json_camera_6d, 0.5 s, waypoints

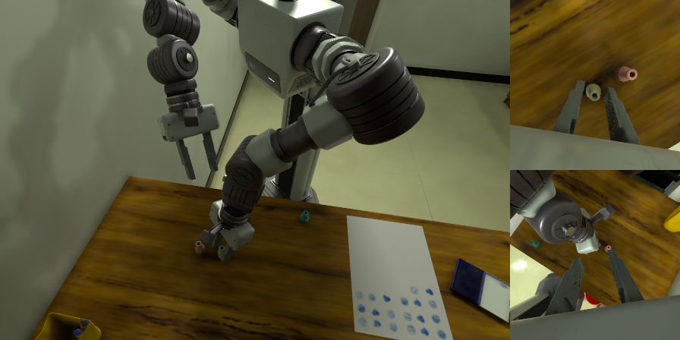R -111 9 575, 20 93 30, -82 33 -48, 42. L -88 207 675, -29 76 58, -59 -62 51, 34. Camera 671, 2 -65 -76
{"right": {"position": [-0.111, 0.009, 0.575], "rotation": [0.543, 0.153, -0.825, -0.816, 0.326, -0.477], "gripper": 0.042}, "left": {"position": [-0.088, 0.207, 0.675], "rotation": [-0.750, 0.197, -0.631, -0.595, -0.618, 0.515], "gripper": 0.034}}

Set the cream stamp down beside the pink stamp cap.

{"right": {"position": [-0.111, 0.009, 0.575], "rotation": [0.543, 0.153, -0.825, -0.816, 0.325, -0.477], "gripper": 0.042}, "left": {"position": [-0.081, 0.159, 0.623], "rotation": [-0.751, 0.198, -0.630, -0.595, -0.618, 0.514], "gripper": 0.060}}
